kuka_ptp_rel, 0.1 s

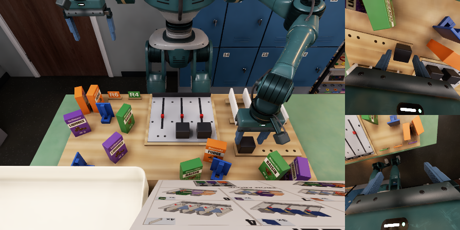R joints -10 118 25 133 -61 80 -131, 304 -285 1115, 0 0 -100, 0 -100 0, 110. L joints 85 27 -96 60 -90 81 -146, 590 203 929, -1 0 -100, 0 -100 0, 58. Torso joints 439. Base. Camera 929 -23 1447, -65 -1 -76, 0 100 -1

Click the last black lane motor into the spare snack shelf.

L: PTP_REL {A1 -0.90, A2 -0.40, A3 -0.19, A4 -0.88, A5 -0.28, A6 -0.90, A7 -0.39}
